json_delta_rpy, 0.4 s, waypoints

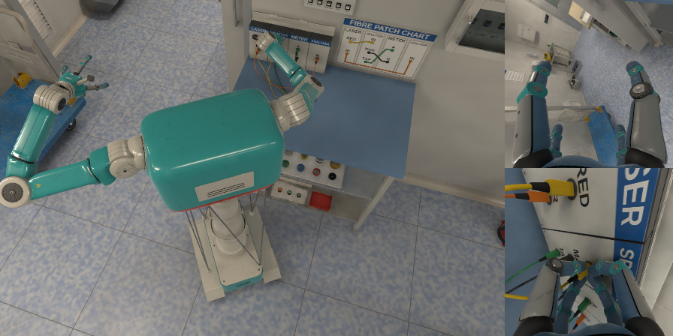R 631 -460 145, 59 -48 -65, -13 -85 51, 6, tips 0 -14 120, 7 0 117, 0 6 116, -14 0 120. L 383 357 428, 80 -37 -47, -54 -79 -30, 126, tips 0 73 123, 73 0 123, 0 -73 123, -73 0 123. Base. Camera -652 70 1364, 47 -14 -87, -30 -95 -1

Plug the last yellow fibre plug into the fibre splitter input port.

{"right": {"position": {"x": 0.8, "y": -1.3, "z": 0.5}, "rotation": {"roll": -0.2, "pitch": -0.3, "yaw": -0.1}, "grip": 0.08, "thumb": {"thumb_x": 0.0, "thumb_y": -3.9, "thumb_z": 0.2}, "index": {"index_x": 3.6, "index_y": 0.0, "index_z": 0.5}, "middle": {"middle_x": 0.0, "middle_y": 3.2, "middle_z": 0.3}, "ring": {"ring_x": -3.5, "ring_y": 0.0, "ring_z": 0.2}}, "left": {"position": {"x": 0.8, "y": -0.4, "z": -0.1}}, "base": {"forward": 0.0, "left": -0.1, "turn_left": 0.0}}
